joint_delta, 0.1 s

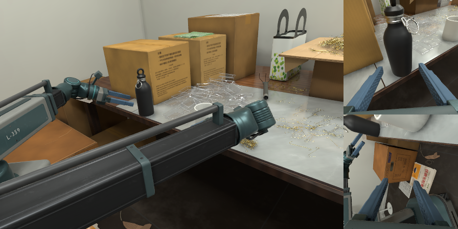R joints -30 189 189 55 -106 165, 574 351 52, -63 55 -55, 46 -31 -83, 56. L joints 80 11 44 62 -66 101, 337 680 82, 87 25 -42, 27 -96 -1, 80. Torso joints 455. Camera 515 -265 441, 0 90 -43, 100 -5 -9

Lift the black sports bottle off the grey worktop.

L473506506493523514500
